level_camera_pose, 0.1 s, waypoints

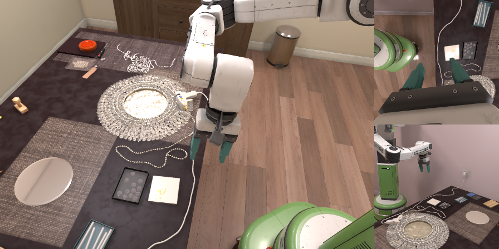R 75 516 360, -12 98 -15, -99 -11 3, 64. Camera 1496, 3 75 66, 100 -4 0
R519629340488598485401489503064

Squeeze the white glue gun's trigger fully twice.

R521633354485597482402487513064
